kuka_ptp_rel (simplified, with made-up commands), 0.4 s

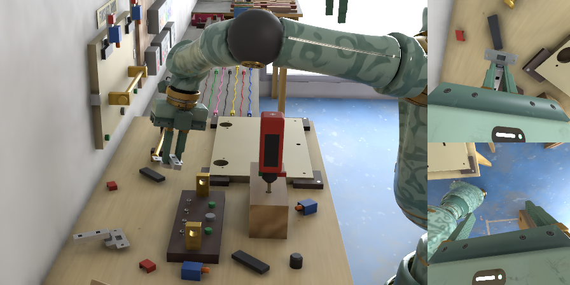R joints 124 65 -86 105 -130 145 -48, 439 -344 280, -1 1 -100, 57 -82 -1, 110. L joints 121 42 -127 92 -110 81 -22, 569 311 70, 13 16 -98, -69 -69 -20, 15. Torso joints 271. Base. Camera -78 1306 593, 44 -81 -38, -88 -48 0

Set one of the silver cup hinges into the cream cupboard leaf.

L: PTP_REL {A1 0.50, A2 -3.66, A3 0.49, A4 1.84, A5 5.75, A6 -0.88, A7 -40.04}
L: GRIP(0.0)
